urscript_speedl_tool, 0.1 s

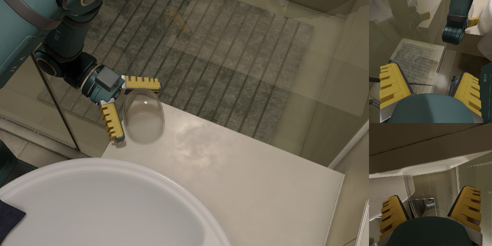R -67 726 393, 81 29 -50, 53 0 85, 87. L -384 591 576, 76 65 5, -16 27 -95, 87. Camera 778, 2 89 46, 100 -2 0

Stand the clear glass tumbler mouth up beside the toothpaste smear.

speedl(in_tool([0.020, 0.004, 0.012, -0.08, -0.76, -0.01]), a=5) # right
rq_move(0) # right
speedl(in_tool([0.000, 0.000, 0.000, 0.00, 0.00, 0.00]), a=5) # left
rq_move(1) # left
